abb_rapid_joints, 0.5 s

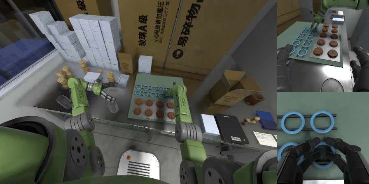R joints 3 2 60 28 21 -69 105, 681 -226 793, 50 0 -87, 0 -100 0, 9, tips 19 -12 147, 18 12 146, -18 13 146, -18 -13 146. L joints 35 -4 80 18 130 -153 57, 505 239 978, 15 -90 -40, -99 -17 -1, 126, tips 19 73 146, 18 -73 147, -18 -73 147, -18 73 147. Torso joints 684. Base. Camera 108 10 1523, 61 8 -79, 13 -99 0
T_ROB_R: MoveAbsJ [3.4,1.6,59.8,27.6,20.9,-69.1,105.2], vmax, fine, tool0;
T_ROB_R: g_MoveTo 8.7;
T_ROB_R: Set_thumb [18.9,-12.3,146.5];
T_ROB_R: Set_index [18.4,12.4,146.4];
T_ROB_R: Set_middle [-18.4,12.8,146.1];
T_ROB_R: Set_ring [-18.4,-13.1,146.3];
T_ROB_L: MoveAbsJ [34.9,-3.8,79.7,18.1,129.5,-152.6,56.6], vmax, fine, tool0;
T_ROB_L: g_MoveTo 126.1;
T_ROB_L: Set_thumb [18.6,73.0,146.5];
T_ROB_L: Set_index [18.4,-72.9,146.7];
T_ROB_L: Set_middle [-18.4,-72.8,146.8];
T_ROB_L: Set_ring [-18.4,72.9,146.8];
Set_torso [683.9];
Set_base [0.0,0.0,0.0];

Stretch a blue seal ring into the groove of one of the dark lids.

T_ROB_R: MoveAbsJ [3.4,2.1,58.8,27.3,20.6,-68.1,104.9], vmax, fine, tool0;
T_ROB_R: g_MoveTo 19.6;
T_ROB_R: Set_thumb [18.9,-18.3,146.5];
T_ROB_R: Set_index [18.4,18.4,146.4];
T_ROB_R: Set_middle [-18.4,19.8,147.1];
T_ROB_R: Set_ring [-18.4,-19.4,147.0];
T_ROB_L: MoveAbsJ [34.9,-3.6,79.4,18.1,129.4,-152.4,56.6], vmax, fine, tool0;
T_ROB_L: Set_thumb [18.6,73.3,147.0];
T_ROB_L: Set_middle [-18.4,-72.7,146.9];
T_ROB_L: Set_ring [-18.4,72.8,146.8];
